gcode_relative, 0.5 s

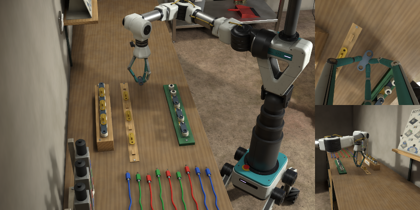R 357 -580 69, 1 -1 -100, -72 70 -1, 17, tips 0 -25 199, 7 6 197, -8 7 197. Base. Camera 1627 475 1185, -63 -48 -61, -60 80 0

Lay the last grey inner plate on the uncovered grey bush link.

G91 G1 X-51.9 Y111.5 Z10.5 A-0.2 B0.0 C0.5 S0.5
M100 (index) -7.3 4.3 -1.6
M100 (middle) 9.3 3.0 -2.9
